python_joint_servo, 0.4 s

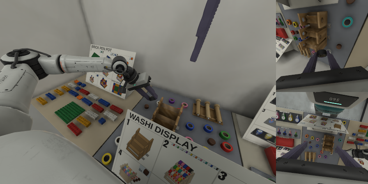R joints 154 6 -116 70 -27 102 -126, 372 -28 454, 0 0 -100, 0 100 0, 128. L joints 102 62 -104 112 -86 47 -119, 523 175 154, 40 -46 -79, -8 84 -53, 41. Torso joints 384. Base. Camera 144 43 514, 67 39 -63, 51 -86 0
right.servo_j([2.681, 0.113, -2.031, 1.215, -0.471, 1.783, -2.192])
right.gripper.move(0.128)
left.servo_j([1.775, 1.087, -1.816, 1.960, -1.509, 0.821, -2.083])
left.gripper.move(0.041)
torso.move(0.384)
base.move(0.000, 0.000, 0.000)

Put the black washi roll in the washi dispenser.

right.servo_j([2.681, 0.114, -2.031, 1.216, -0.471, 1.782, -2.192])
left.servo_j([1.773, 0.903, -1.744, 1.761, -1.224, 0.921, -1.665])
left.gripper.move(0.037)
